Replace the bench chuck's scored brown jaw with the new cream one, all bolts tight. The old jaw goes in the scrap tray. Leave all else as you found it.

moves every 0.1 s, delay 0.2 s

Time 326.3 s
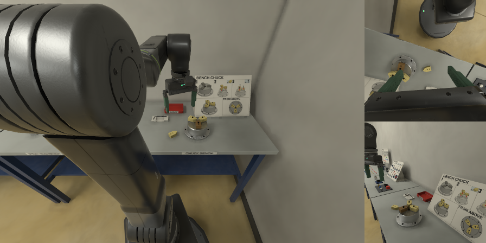C539 R496576367500600500408500460110e474511278

hold
R499498500
R499492500e500492500
R500484500e500483500
R500478499e500478500
R500474499e500478499
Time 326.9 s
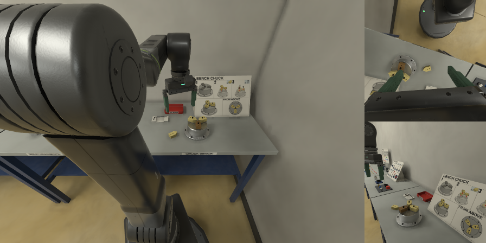C539 R496576367500600500408500460110e474512278

R499474500e500479500
R499476500e500480500
R500479500e500480500
R500481499e500480500
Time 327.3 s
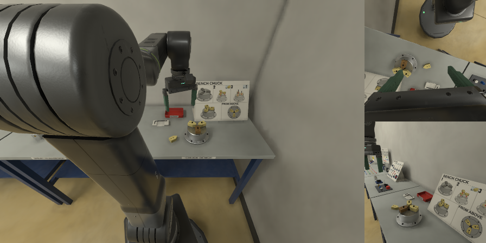C539 R496574368500600500408500460110e474512278

R500482499e500480500
R499481499e500480500
R499480500e500480500
R499483500e500480500
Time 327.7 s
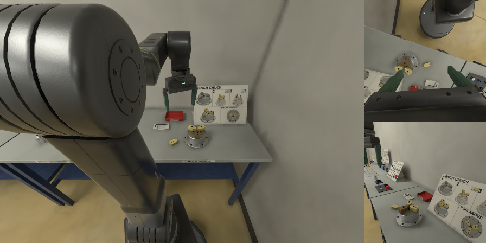C539 R496574367500600500408500460110e474512278

R500490500e500484501
hold
hold
hold
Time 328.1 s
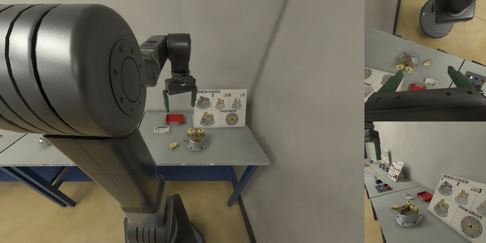C539 R496576367500600500408500460110e474511278

hold
hold
B504498500
B515493500
B528487500
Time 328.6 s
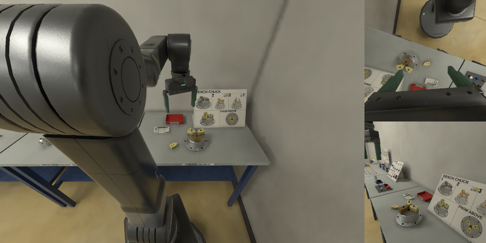C539 R496576367500600500408500460110e474511278

B535484499
B530486499
B517493500
hold
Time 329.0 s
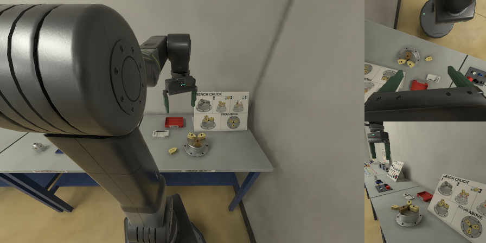C539 R496576368500600500408500460110e474511276

hold
hold
hold
hold
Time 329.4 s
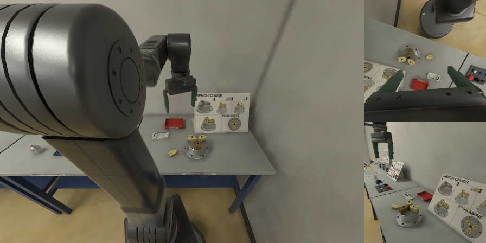C538 R496576367500600500408500460110e474511278

hold
hold
R501489500500505500500
R503483501500513500500
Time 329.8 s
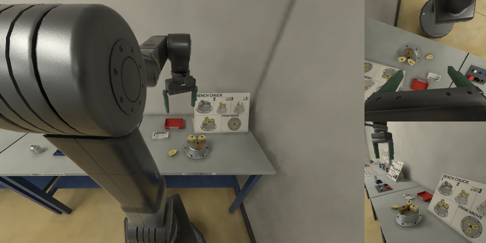C539 R496576367500600500408500460110e474511278

R506496503500526500500
R509515505500539500460
R511526506500545500460
R511529506500546500460
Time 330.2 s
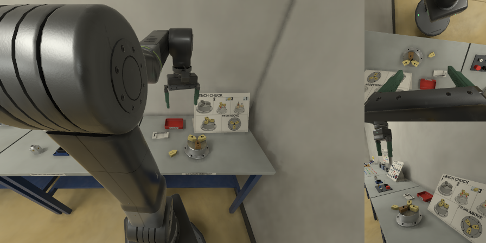C539 R498574369500600500401500487110e474511279

R511530505500546500500
R511530505500546500460
R511529505500546499460
R511528505500546499460
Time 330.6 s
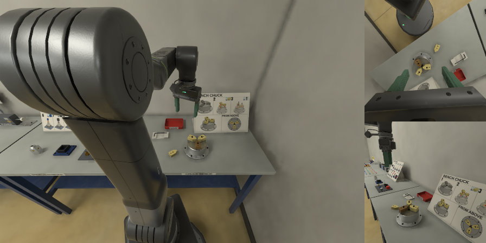C539 R503587371500600500416500554070e475511284

R511529505500546500476
R511529506501546500500
R511529505501546499500
R511529505500546499500
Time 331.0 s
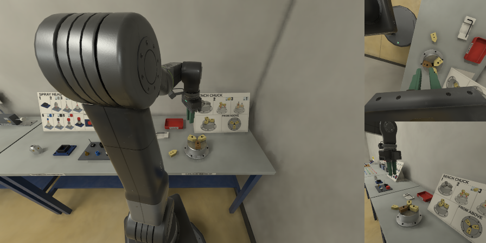C539 R508599374500600499470500595018e476512291

R511529505500546500500
R511529505500546500500
R511529505500546500500
R511529505501546499500
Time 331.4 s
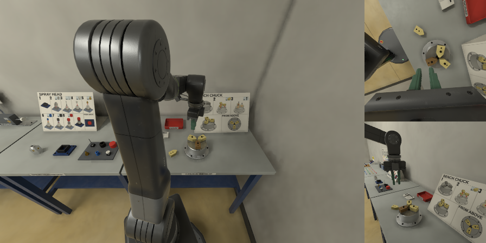C539 R513612376500600500538501593018e479513299

R511529505501546499500
R510529505500545499500
R510533505500544500500
R509536504501539500500
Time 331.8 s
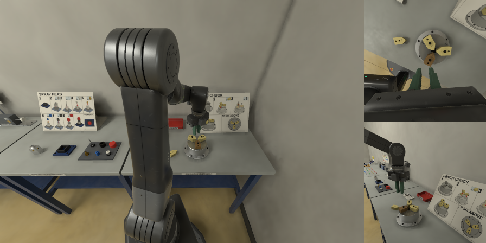C539 R518625379500600500588500547018e482515309

R506533502501525499500
R502526500500511499500
R500514500500504500500
R499504499
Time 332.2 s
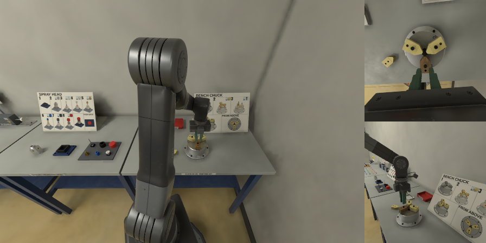C539 R522640380500600500600500502018e486519320

hold
hold
hold
hold
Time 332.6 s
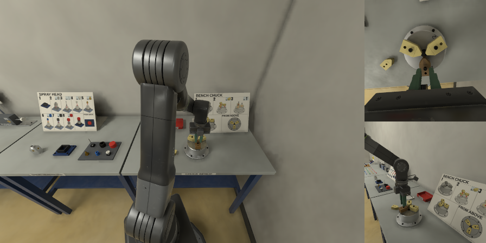C539 R522642380500600500600500500018e487520322

R499499499
hold
R499499498
hold
R499499499
hold
R499502500
R499506500
R499509499
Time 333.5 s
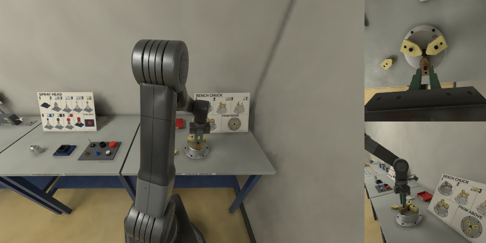C539 R522642380500600500600500500018e487520322

R499509499
R500506499501500500500
hold
hold
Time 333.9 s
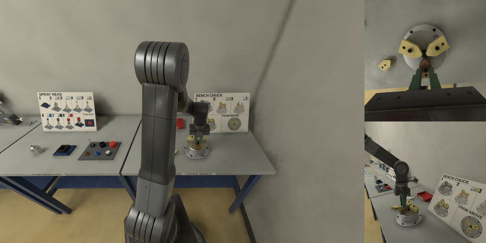C539 R521646380500600500600500500018e488521325

hold
R499500500500500499482
hold
hold
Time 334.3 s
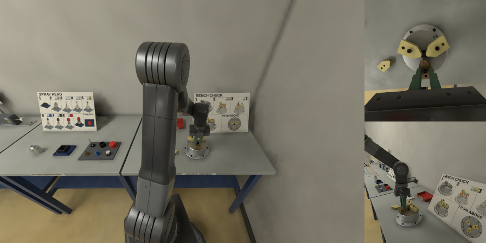C539 R522646380500600500600500500018e488522325

hold
hold
hold
R499499499500487501500
R499499499500465501500
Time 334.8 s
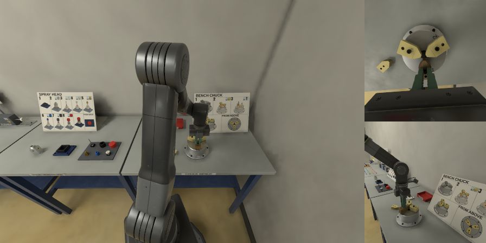C539 R522647380501600500600499500008e488522325

R499499499500450500500
R499499499500445500500
R499499499500444500500
R499499499500444500500
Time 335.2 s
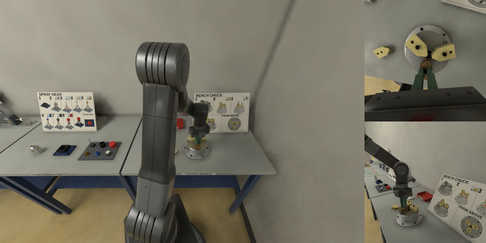C539 R522647380500600500590500543008e488522325

R499499499500444500500
R499499499500444501500
R499499499500444501500
R499499499500444500500
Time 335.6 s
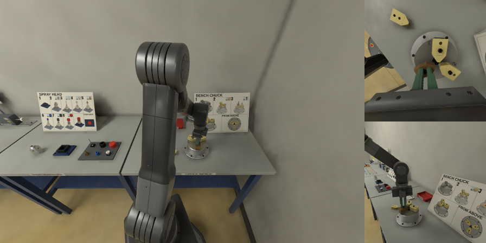C539 R522647380500600500528500596008e488522325

R499499499501444500500
R499499499501444500500
R499499499500444500500
R499499499500443500500
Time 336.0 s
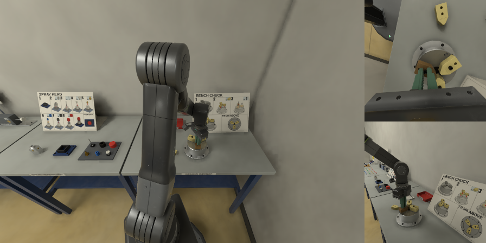C539 R522646380499600500447500585008e488522325

R499499499500443500500
R499499499500444500500
R499499499500444500500
R499499499500444500500
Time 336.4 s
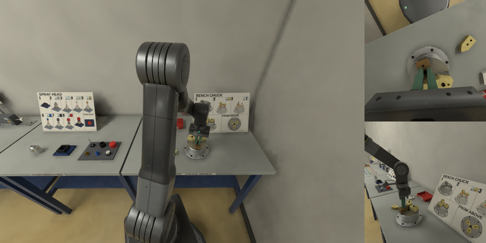C539 R522646380499600500401499517008e488522325

R499499499500444500500
R499499499500444500500
R498498499500444500500
R498498499500444500500
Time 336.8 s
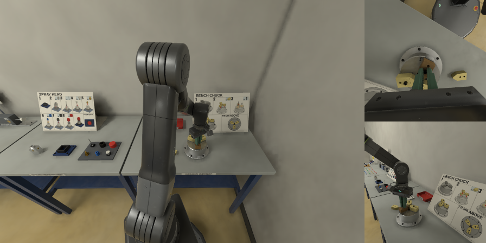C539 R522646380500600499422499438008e488522325

R498498499500444500500
R498498499500444501500
R498498499500444501500
R498498499500444501500
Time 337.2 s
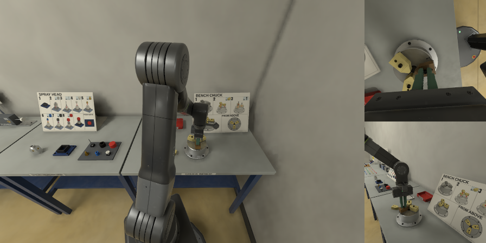C539 R522646380501600499494499400008e487522325

R499498499500456500510
R499498499500479500508
hold
hold
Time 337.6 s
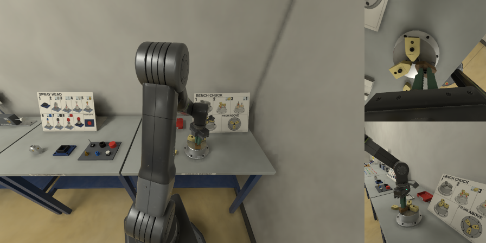C539 R522646380501600500565499424008e487522325

hold
hold
R499500499500513500500
R499500499500536500500
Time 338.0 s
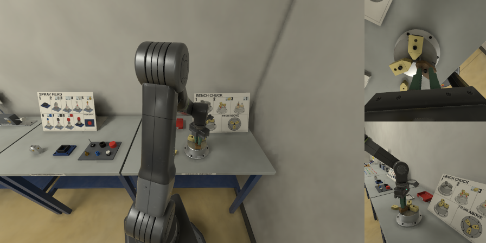C539 R522646380501600500569499427016e488521325

R499500499500552500500
R500499499500558500500
R499499499500558500500
R499500499500558500500
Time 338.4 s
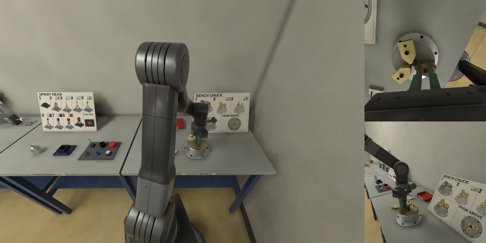C539 R522646380500600499529499404016e488522325

R499500499500558499500
R499499499500558499500
R499499499500558500500
R499499499500559500500
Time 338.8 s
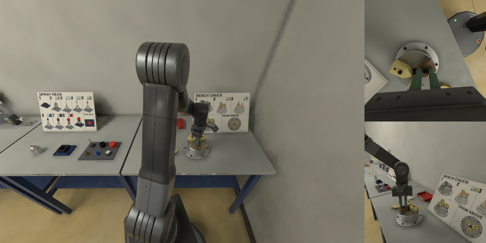C539 R522646380500600499446499416016e488522325

R500500499500559500500
R499500499500558500500
R499500499500558500500
R499499499500558500500
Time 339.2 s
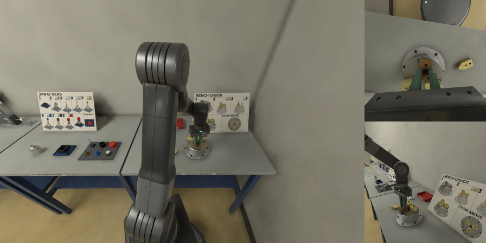C539 R522646380500600499401500488016e488522325

R500499499500558499500
R500499499500558499500
R499499499500558500500
R499499500501558500500
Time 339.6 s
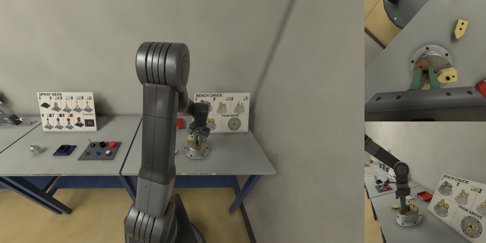C539 R522646380500600500427500568016e488522325

R499500500501558500500
R499500499500558500500
R500500499500558500500
R500499499500558500500
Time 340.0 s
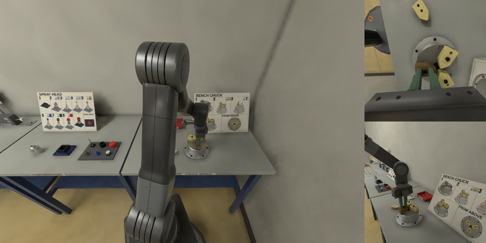C539 R521646380500600501505499600016e488522325

R499499499500559500500
R499499499500559499500
R499500499500545499500
R499499499500522500500
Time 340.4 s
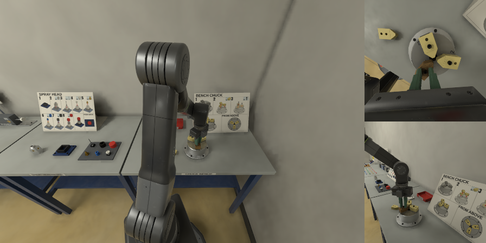C539 R522646380500600500580500560016e488522325

hold
hold
hold
R500500499500500500484
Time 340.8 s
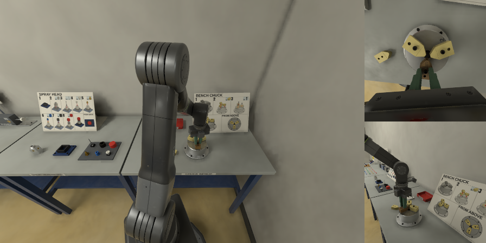C539 R522646380500600500597500523016e488522325

hold
hold
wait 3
R499499499501486500500
R499499499501463500500
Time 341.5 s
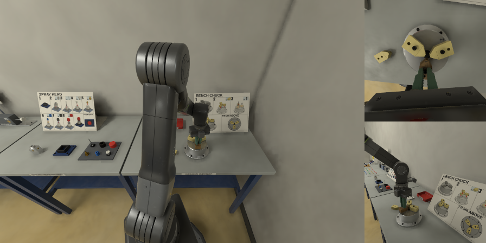C539 R522647380500600500597500523008e488522325

R499499499500448500500
R499499499500443500500
R499499499500442500500
R499499499500442500500
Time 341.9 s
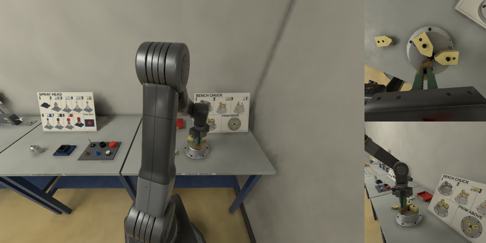C539 R522646380500600500577500564008e488522325

R498499499500442500500
R498499499500442500500
R498499499500442500500
R499499499500441500500
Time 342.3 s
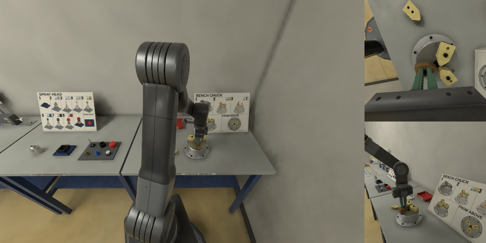C539 R522646380500600500501500600008e488522325

R499499499500441501500
R499499499500442501500
R499499499500442500500
R499499499500442500500
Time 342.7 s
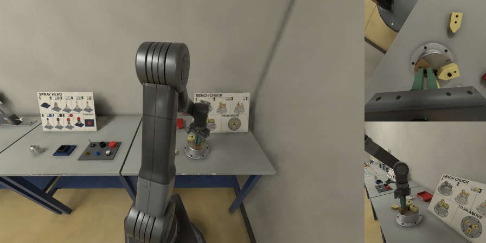C539 R522646380500600500424499564008e488522325

R499499499500442500500
R499499499500442500500
R499499499500442500500
R499499499500442500500
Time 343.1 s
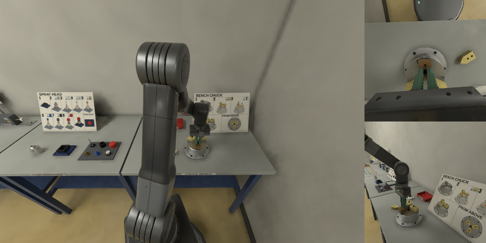C539 R522646380499600500401499483008e488522325

R499499499500441500500
R499499499500441500500
R499499499500442500500
R499499499500442500500
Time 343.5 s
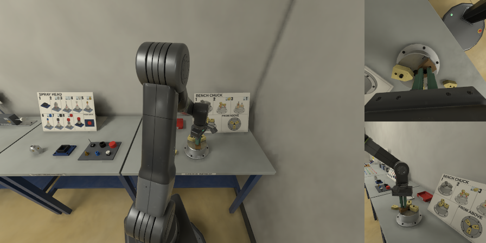C539 R522646380500600499450499414008e488522325

R499499499500442500500
R499499499500442500500
R499499499500455500510
R499499499500478500508
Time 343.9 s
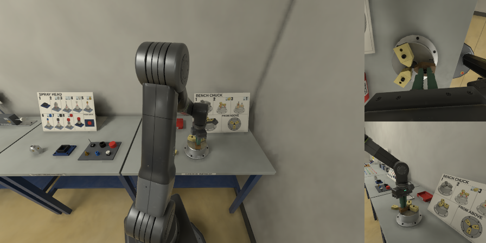C539 R522646380501600500534499406008e488522325

hold
hold
hold
hold
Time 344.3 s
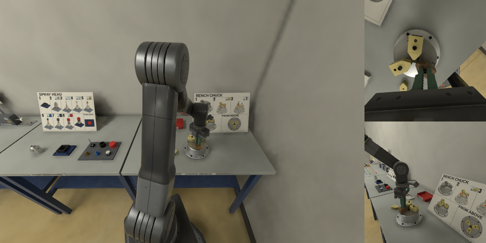C539 R522646380501600500569499427013e488522325

R499499499500513500500
R499499499500536500500
R499499499500552500500
R500500499500557500500
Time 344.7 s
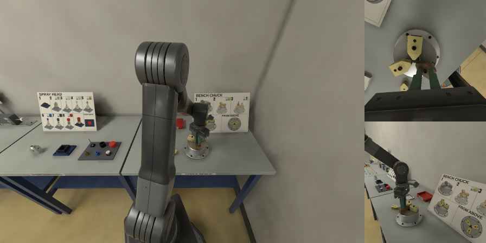C539 R522646380501600500563499422016e488521325

R500500499500558500500
R499499499500559500500
R499499499500559500500
R499499499500558499500
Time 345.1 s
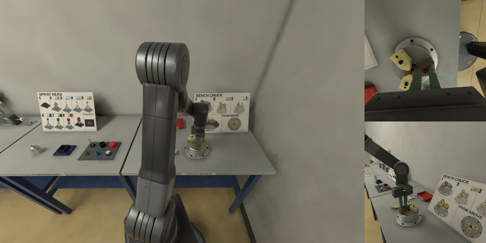C539 R522646380500600499487499401016e488522325

R499500499500558499500
R499500499500558500500
R499500499500558500500
R499499499500558500500
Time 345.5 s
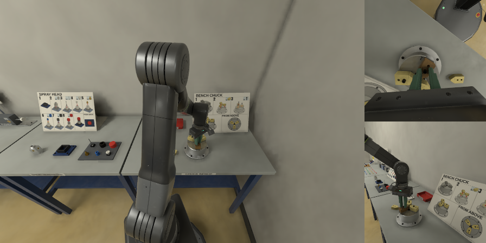C539 R522646380500600499415500447016e488522325

R499499499500558500500
R500499499500558500500
R500500500500558500500
R499500500500558500500
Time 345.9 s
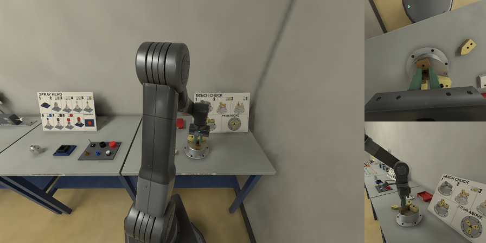C539 R521646380499600499405500531016e488522325

R499499499500558499500
R499499499500558499500
R499499499501559500500
R499500499501559500500
